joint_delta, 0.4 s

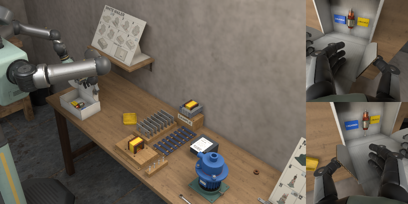R joints 97 37 -108 108 -55 -3 73, 537 -83 982, 16 29 -94, 2 95 30, 62, tips 0 -42 145, 23 38 146, 0 38 147, -23 37 147. L joints 85 42 -92 108 -67 -7 68, 535 105 982, 16 -29 -94, -4 95 -30, 62, tips 0 42 145, 23 -38 146, 0 -38 147, -23 -37 147. Torso joints 811. Base. Camera -506 -1590 2160, 60 55 -58, 69 -73 2

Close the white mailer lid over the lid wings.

R445579526521628544397486t500504500i500500500m500500500r500501500 L449573519523641566395497t500496500i500500500m500500500r500498500 B500500500
